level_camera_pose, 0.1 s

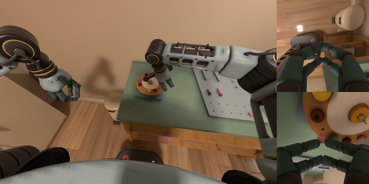R 148 386 346, 38 92 11, -29 1 96, 8, tips 19 -12 108, 19 12 109, -19 5 107, -19 -5 107. L -285 330 227, 1 100 0, 28 -1 96, 0, tips 18 5 130, 19 -8 130, -19 -8 130, -19 6 130. Base. Camera 456, 0 80 60, 100 0 0
R537596337538592511471501596008t500500500i500500500m500500500r500500500 L429582307501600500528499596000t500500500i500500500m500500500r500500500 B500500500

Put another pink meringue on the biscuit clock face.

R536597337537592512470500596000t500503499i500493495m500497498r500504498 Lt500499499i500503498m500504499r500496499
